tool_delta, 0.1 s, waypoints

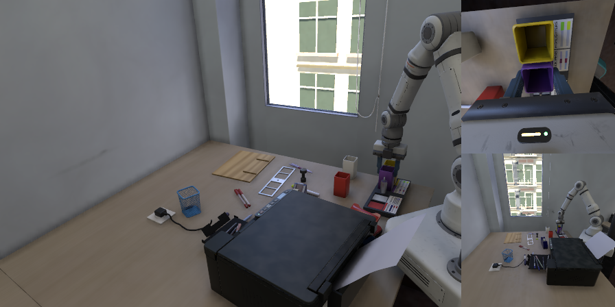R 558 694 1181, 0 100 0, 81 0 -59, 50. Base. Camera 785, -4 43 90, 100 9 0

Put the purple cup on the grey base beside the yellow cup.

R501500500500500501512 B500500500
